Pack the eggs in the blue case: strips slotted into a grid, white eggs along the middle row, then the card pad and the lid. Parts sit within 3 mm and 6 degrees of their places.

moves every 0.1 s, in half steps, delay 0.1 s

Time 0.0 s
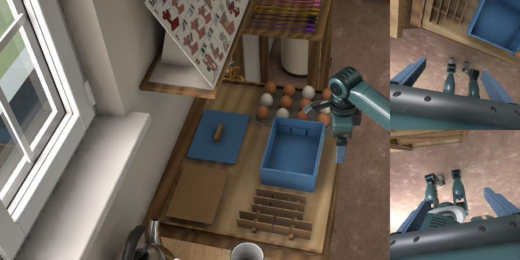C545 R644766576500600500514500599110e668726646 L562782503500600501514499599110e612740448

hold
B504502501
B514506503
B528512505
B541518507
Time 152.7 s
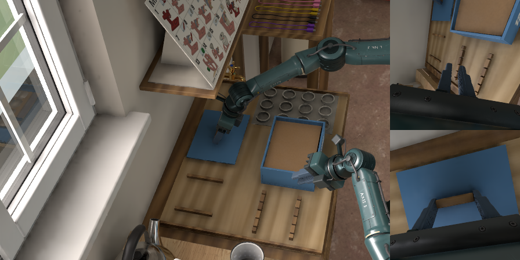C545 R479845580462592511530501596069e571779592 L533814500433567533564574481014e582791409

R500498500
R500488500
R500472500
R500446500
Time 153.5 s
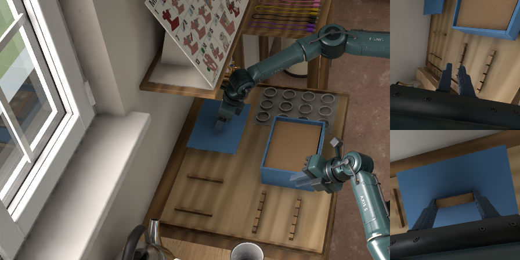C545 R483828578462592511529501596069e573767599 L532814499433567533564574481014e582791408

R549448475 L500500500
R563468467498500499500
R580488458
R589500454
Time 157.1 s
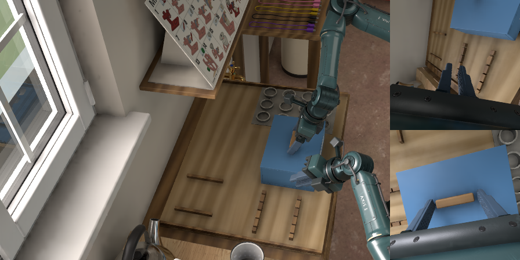C545 R538827549462592512529500596084e581751610 L532814499433567533565574481014e582791408

R500452500
R504438507
R518444541
R535462577500498500500e561480576
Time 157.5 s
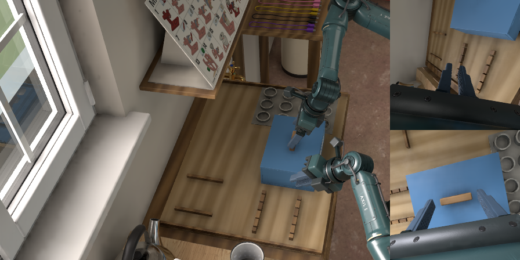C545 R539816550461592512529500596084e585746615 L532814499433567533564574481014e582791408

R545474597
R543478592
R533482570500500500500
R521488544
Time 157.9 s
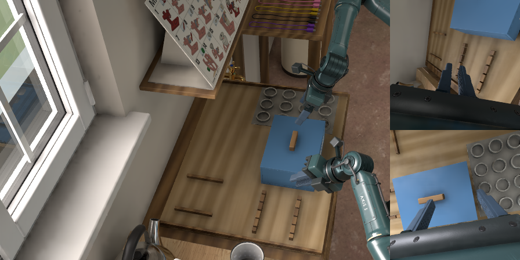C545 R547810570461591511528500596084e601746632 L532814499433567533564574481014e582791408

R511494522
hold
hold
hold
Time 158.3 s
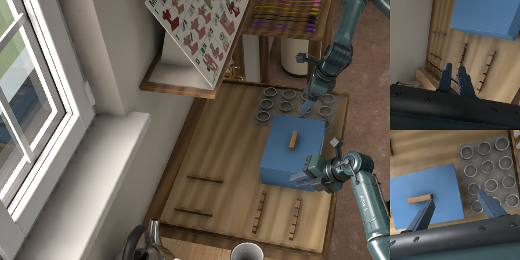C545 R549809574461591511528500596084e604746634 L532814499433567533564574481014e582791408

hold
hold
hold
hold
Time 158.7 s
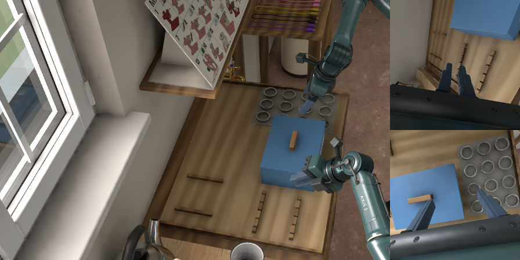C545 R549809574461591511528500596084e603746634 L532814499433567533564574481014e582791408

hold
hold
hold
hold
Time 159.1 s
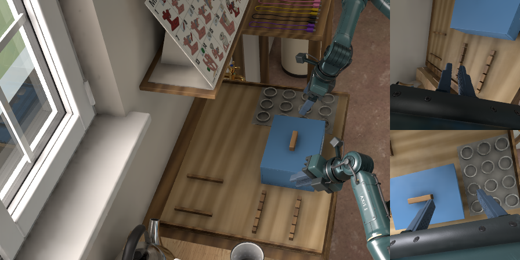C545 R549809574461591511528500596084e603746634 L532814499433567533564574481014e582791408

done
